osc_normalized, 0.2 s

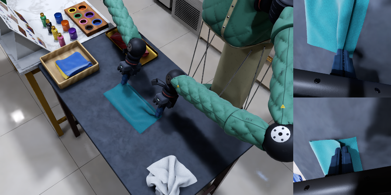R 641 -93 30, 42 5 -91, -90 -11 -42, 2. L 593 157 28, 42 5 -91, -90 -10 -42, 1. Base. Camera 992 712 1104, -30 -50 -81, -86 51 0

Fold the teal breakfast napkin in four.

[-0.003, -0.002, 0.000, 0.000, 0.000, 0.000, 0.90, -0.018, -0.002, -0.003, 0.000, 0.000, 0.000, 1.00, 0.000, 0.000, 0.000]
